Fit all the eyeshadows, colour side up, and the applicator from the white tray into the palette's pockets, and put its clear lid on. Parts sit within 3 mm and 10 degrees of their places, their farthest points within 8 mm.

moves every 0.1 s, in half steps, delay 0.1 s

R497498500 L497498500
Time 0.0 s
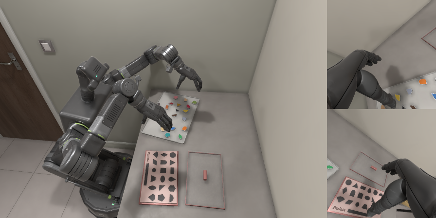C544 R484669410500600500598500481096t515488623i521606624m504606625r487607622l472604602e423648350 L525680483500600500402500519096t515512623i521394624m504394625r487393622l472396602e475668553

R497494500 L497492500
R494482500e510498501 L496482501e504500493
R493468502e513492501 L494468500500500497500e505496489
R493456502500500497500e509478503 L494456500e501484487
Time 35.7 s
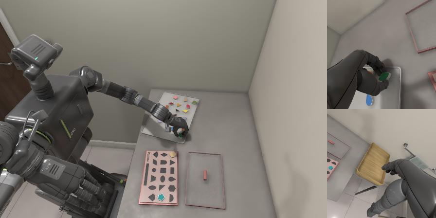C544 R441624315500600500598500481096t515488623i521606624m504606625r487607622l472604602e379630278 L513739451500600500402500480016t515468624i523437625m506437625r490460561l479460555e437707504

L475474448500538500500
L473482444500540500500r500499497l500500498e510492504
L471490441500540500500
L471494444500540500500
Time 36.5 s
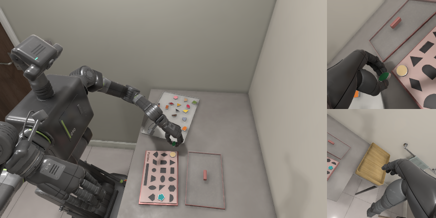C544 R441624315500600500598500481096t515488623i521606624m504606625r487607622l472604602e379630278 L503732429500600500406500533016t515468624i523437625m506437625r490458557l479459551e441705503

L472500443499540499500
L472500443500540500500
L472498443499540501500
L472498443499538501500
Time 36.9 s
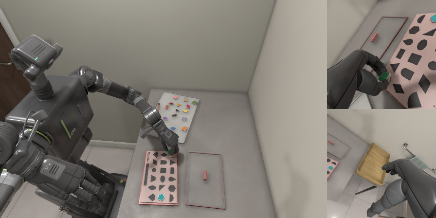C544 R441624315500600500598500481096t515488623i521606624m504606625r487607622l472604602e379630278 L497733417500600501419500558016t515468624i523437625m506437625r490457556l478458551e443705499

L472498443499538499500
L472498443499540499500
L471498444499540501500
L471498444499540501500
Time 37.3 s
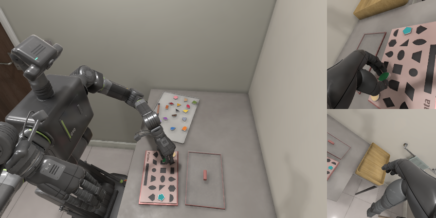C544 R441624315500600500598500481096t515488623i521606624m504606625r487607622l472604602e379630278 L491732404500600500438500579016t515468624i523437625m506437625r490457556l478458551e447704494

L472498443500540500500
L471500441500540500500
L471500441499538501500
L471500444497538500500
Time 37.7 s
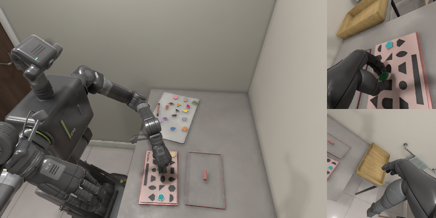C544 R441624315500600500598500481096t515488623i521606624m504606625r487607622l472604602e379630278 L485732392500600501463499593016t515468624i523437625m506437625r490457556l478458551e451703486

L471504444499540499500
L471508444500540500500
L474514450500536500500
L479522461499528501500
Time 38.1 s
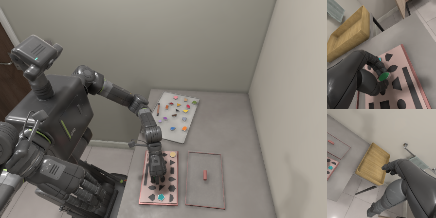C544 R441624315500600500598500481096t515488623i521606624m504606625r487607622l472604602e379630278 L479734380500600500490500600016t515468624i523437625m506437625r490457556l478458551e455702476

L487526476499520501500t501494499i500505499r500499500
L494518489
L499510499
hold
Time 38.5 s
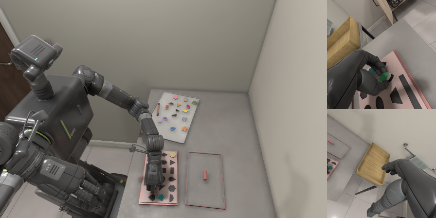C544 R441624315500600500598500481096t515488623i521606624m504606625r487607622l472604602e379630278 L476738374499600500505500600016t515469624i524438625m506438625r490457556l478458551e455702470

hold
hold
L500502503500498500500
L501506504500496500500
L501508504
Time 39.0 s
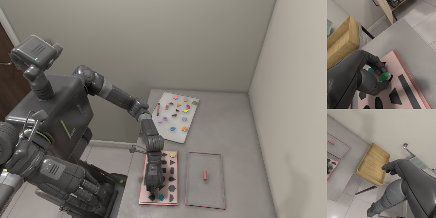C544 R441624315500600500598500481096t515488623i521606624m504606625r487607622l472604602e379630278 L476739374499600500505500600016t515469624i524438625m506438625r490457556l478458551e455702470

L500506503499498499500t501494499i499503499m500503499
L499504501t500498500i500501500m500501500
Lt500501500i500499500m500499500
Lt500501500i500498500m500498500
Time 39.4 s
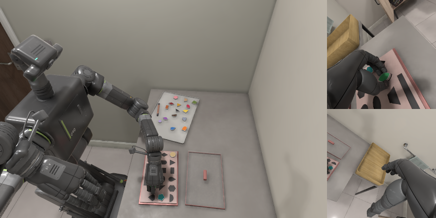C544 R441624315500600500598500481096t515488623i521606624m504606625r487607622l472604602e379630278 L476741374500600500503500600016t515469625i524438625m507438625r490457556l478458551e454703471

L500500503t500502500i500498500m500498500
Lt500503500i500498500m500498500
hold
Lt500504500
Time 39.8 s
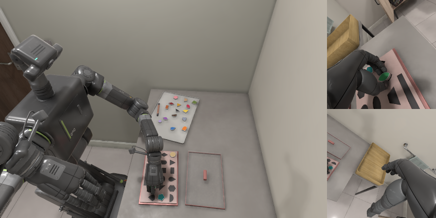C544 R441624315500600500598500481096t515488623i521606624m504606625r487607622l472604602e379630278 L476741374500600500503501600020t515470624i524435626m507435625r490457556l478458551e454703471

hold
hold
hold
L500488503500498500500t500504500i500497500m500498500
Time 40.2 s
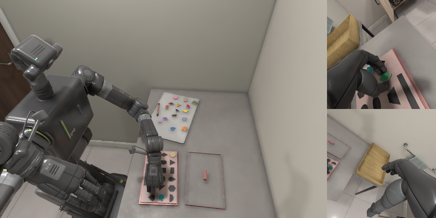C544 R441624315500600500598500481096t515488623i521606624m504606625r487607622l472604602e379630278 L476741374500600500503500600023t515473624i524435626m507435625r490457556l478458551e454703471

L500476506500496500500t500505500m500497500r500500503l500501501
L505464521500496500500t500503500r500502506l501502505
L512464542500494500500t501500500r500504505l500502504
L520470572500494500500t500499500r500502505l501501506
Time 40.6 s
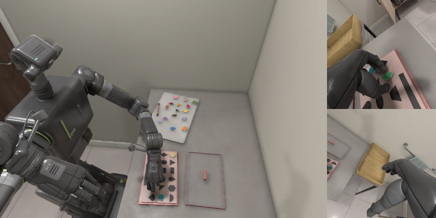C544 R441624315500600500598500481096t515488623i521606624m504606625r487607622l472604602e379630278 L477736377500600500501500600030t515477624i524432626m507432625r490458560l478460553e455702472

L524480593500494500500r500499503
L529490606500494500500t500499500r500499503l501500504
L529494606500494500500r500500502l500500502
L529496606500494500500
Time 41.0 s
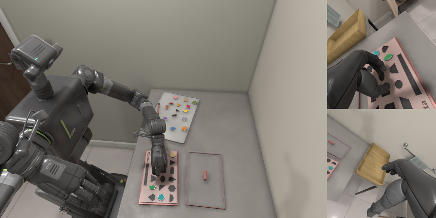C544 R441624315500600500598500481096t515488623i521606624m504606625r487607622l472604602e379630278 L482732395500600500496500600029t515476624i524432626m507432625r490459564l479461558e454700487

L528498604501494501500r500501501
L528500604501494501500
L529500606500492500500
L529500606500492500500l501500501
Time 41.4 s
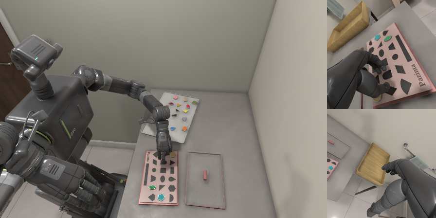C544 R441624315500600500598500481096t515488623i521606624m504606625r487607622l472604602e379630278 L488732416500600500491500600028t515475624i524432626m507432625r490460566l478461559e449696504

L529498608500494500500
L529500608500494500500
L529500606500494500500e471464559
L529500603501494501500
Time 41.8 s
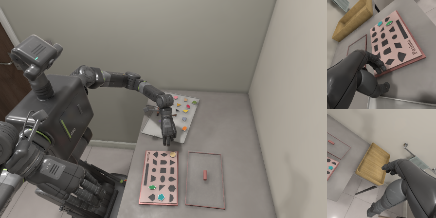C544 R441624315500600500598500481096t515488623i521606624m504606625r487607622l472604602e379630278 L493732436500600499487501599028t515475624i524432626m507432625r490460566l479461560e442691518

L529502603501494501500
L529508600500494500500
L527516593500494500500
L520524572500494500500
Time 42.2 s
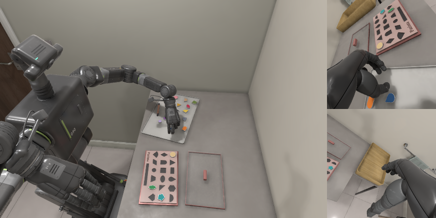C544 R441624315500600500598500481096t515488623i521606624m504606625r487607622l472604602e379630278 L499733457500600500483500599028t515475624i524432626m507432625r490460566l479461560e436685528

L514532549500494500500
L506530525501494501500
L502522510
L500510500501498499500
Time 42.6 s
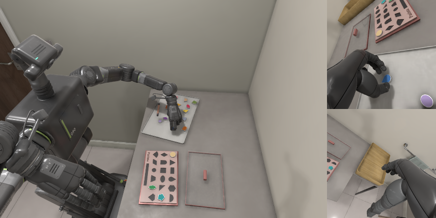C544 R441624316500600500598500481096t515488623i521606624m504606625r487607622l472604602e379630278 L502739468499600499478500598028t515475624i524432626m507432625r490460566l479461560e433684530

hold
hold
hold
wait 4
L501508499
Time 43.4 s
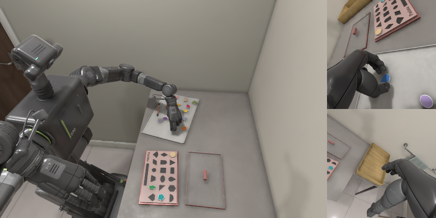C544 R441624316500600500598500481096t515488623i521606624m504606625r487607622l472604602e379630278 L502740468500600500478500598028t515475624i524432626m507432625r490460566l479461560e433684530

L501514499
L501518499
L501514499t500498500i499504500m500503500
L500510497t500495500i499506500m500505500
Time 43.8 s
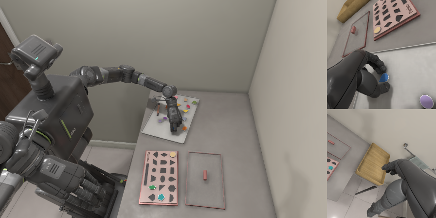C544 R441624316500600500598500481096t515488623i521606624m504606625r487607622l472604602e379630278 L502743468500600500478500597028t515475624i524432626m507432625r490460566l479461560e433685529

Li500506500m500505500
Lt500496500i500506500m500505500
Lt500499500i500507500m500505500
Li500502499m500501499
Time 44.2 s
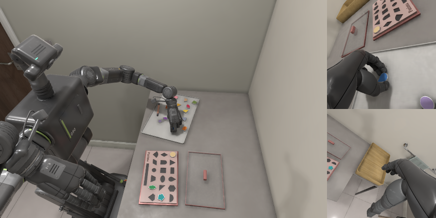C544 R441624315500600500598500481096t515488623i521606624m504606625r487607622l472604602e379630278 L502744467500600500478500597020t515472625i524437626m507437626r490460566l479461560e433686529

Lt500494498i499503498m500502498r500500499l500500499
Lt501489497i499503498m499502498r500500497l500500497
hold
L500498500t501491498i500504499m500503499r500500497
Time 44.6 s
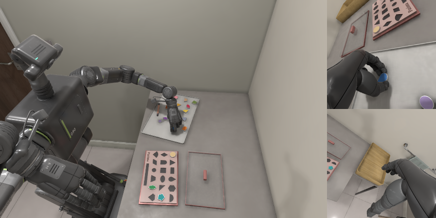C544 R441624316500600500598500481096t515488623i521606624m504606625r487607622l472604602e379630278 L502744467500600500478500598018t515471624i524438625m507437625r490460565l479461559e433686529

L500490500t501492498r500500497l501499498
L501480499t501495499m500502500l501499498
L500464492500502500500r500500497l500500498
L498454479499504501500r500499498l500500498
